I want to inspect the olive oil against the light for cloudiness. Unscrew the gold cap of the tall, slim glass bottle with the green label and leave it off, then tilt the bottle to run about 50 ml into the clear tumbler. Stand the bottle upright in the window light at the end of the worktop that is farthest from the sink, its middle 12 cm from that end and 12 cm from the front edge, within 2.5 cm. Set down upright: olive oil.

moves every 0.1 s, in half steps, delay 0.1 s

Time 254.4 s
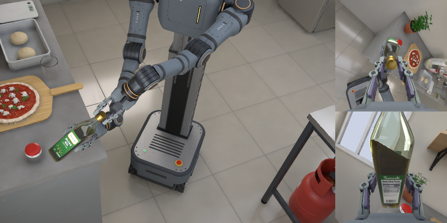C549 R444788452442468425437458566061e494777570 L471754456438578491426445539031e554732524

hold
L504496507500500500500
hold
R504492504500500503500
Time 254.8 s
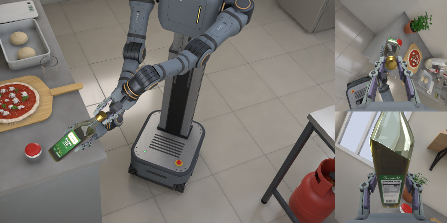C549 R444788452442468425437458566061e494777570 L471754456438578491426445539031e554732524

hold
hold
hold
L504496504511484503500
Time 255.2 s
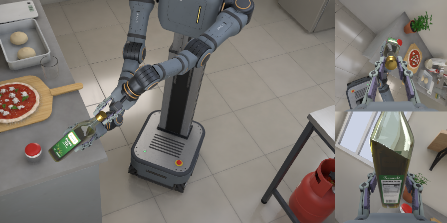C549 R444788452443468425437458566061e494777570 L471754456438578491426446539031e554732524

L504496504527466505500
L504496507549438508500
L504496507569414511500
L504496507580398514500
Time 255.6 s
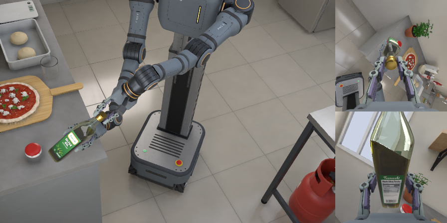C549 R444788452443469424436458565061e494777571 L471754456438578491422440514031e554732524

L506494506586392514500
L506494506587390515500
L506494506587390515500
L504494507586390514500
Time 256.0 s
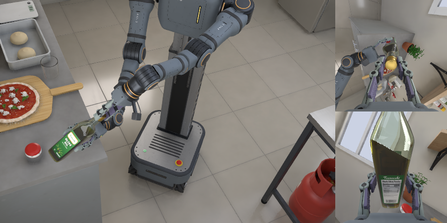C549 R443788452443468425437459566061e494777570 L471754456438578491440446441031e554732524

L503494506586390514500
L503492506586390514500
L503492506585390515500
L504492504585390515500
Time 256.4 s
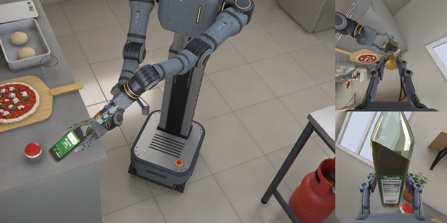C549 R443788452442469425437459565061e494777570 L471754456439579492494485401031e554732524

L504494504585390515500
L503494503585390515500
L504494501585390515500
L504494501585388515500
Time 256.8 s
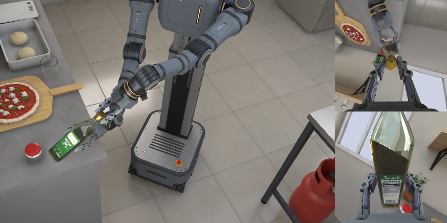C549 R443788452442469425437458565061e494777570 L471754456438578492552533421031e554732524

L506492503586388514500
L506494503585388513500
L506494503585390513500
L506494503585390513500
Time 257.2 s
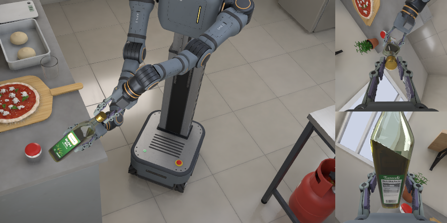C549 R444788452442469425438457565061e494777570 L471754456438578492578561488031e554732524

L506494503585390513500
L507494502586390514500
L507496502586390514500
L507496502586390514500
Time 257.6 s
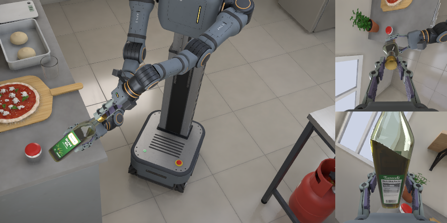C549 R444788452442469425438457565061e494777570 L471753456438578492558553562031e554732524

L506496503585390513500
L507496504585390513500
L507496504582392512500
L507496504572406511500
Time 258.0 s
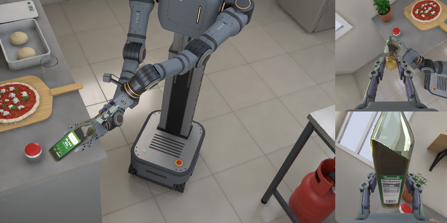C549 R444788452443468425438457566061e494777570 L471753456438578491502513599031e554732524

L507496504559426509500
L508494506537454506500
L511490506
hold
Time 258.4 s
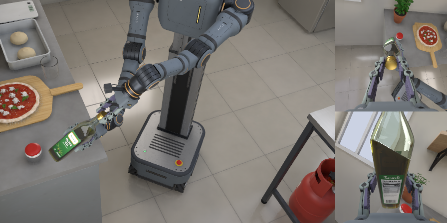C549 R444788452443468425438457566061e494777570 L472753456438578491463482591031e554733524

hold
L507496507
L506496506500500500500
hold
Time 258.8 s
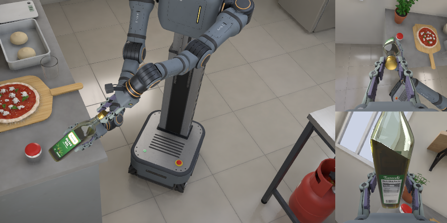C549 R444788452443468425438457566061e494777570 L472752456438578491462481590031e554733524

hold
hold
L513488507
L520480509
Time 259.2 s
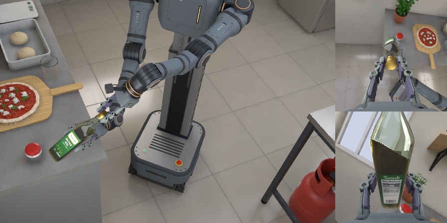C549 R444788452443468425438457566061e494777570 L472752456438578491462480590031e554733524

L534468509
R503492506499498499500 L545460506
R501492510497498497500 L557464501
R498494518494498494500 L562472495
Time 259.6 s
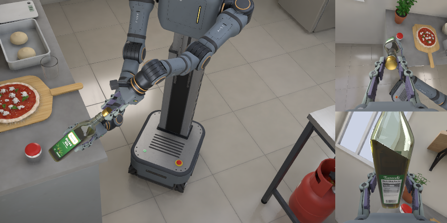C549 R444788452443468425437458565061e494777570 L477747456438578490462481590031e555736524

R492494532492498489500 L568480490
R487494546489496483500 L569482488
R482496562483494477500 L560486490
R479498573479494473500 L543488495
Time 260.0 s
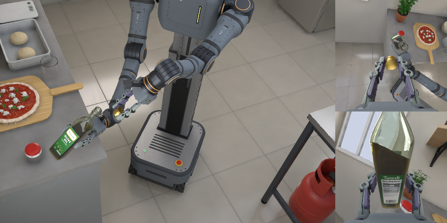C549 R442788457442469425433466566061e495780575 L487744454438577490462480590031e559739522

R476500579478492469500 L524492499
R475500580476492467500
R476502579476492467500
R479504579476492467500
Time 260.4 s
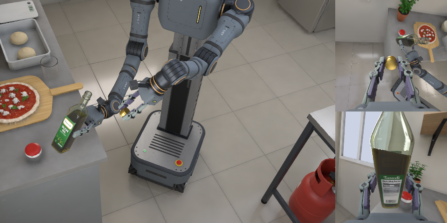C549 R438789469440472425425487565061e496787587 L491743453438578491462480590031e562739521

R480506580478492469500
R482506582478492469500
R482508582478492469500
R480508583479492467500
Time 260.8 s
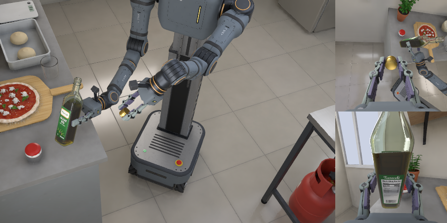C549 R434792482439475425421510561061e496792600 L491743453438578491462480590031e562739521

R480508583478492466500
R482508585478492466500
R483510583478492466500
R485510585479492467500
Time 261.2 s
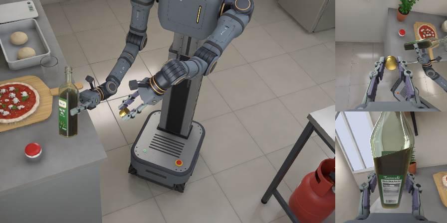C549 R431794496438478425423533554061e495793613 L491743453438578491462480590031e562739521

R485510585481492466500
R486508586481494466500
R486508583481494466500
R488506582481492466500
